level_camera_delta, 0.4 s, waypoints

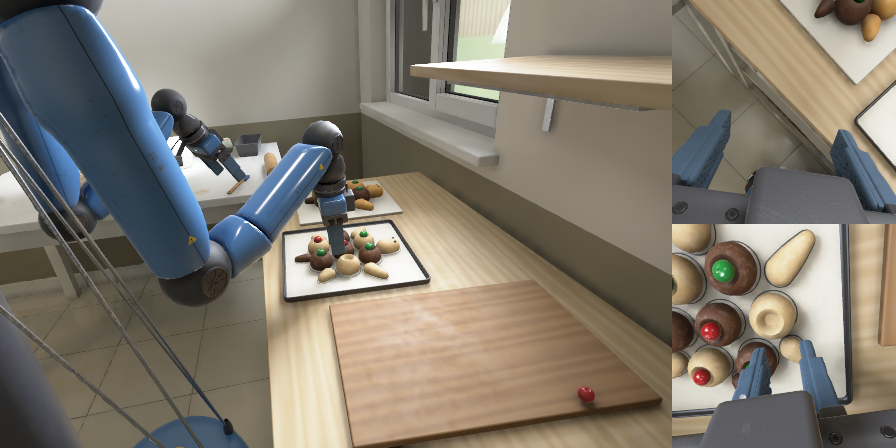R -21 375 697, 6 100 8, 16 7 -99, 30. L -311 286 972, 35 85 39, 74 0 -67, 94. Base. Camera 459, -3 43 90, 100 6 0

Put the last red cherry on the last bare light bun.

R615500380496500498500 L500500500 B500500500
